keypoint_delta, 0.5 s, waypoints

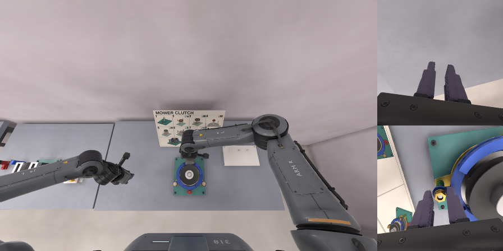R 5 794 120, 0 100 0, 6 0 -100, 26. L -326 743 20, 0 100 0, 87 0 -50, 20. Base. Head 0 67. Camera 900, 0 92 39, 100 0 0

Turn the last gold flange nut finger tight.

R500499500461500473540500528 L500500500 B500500500
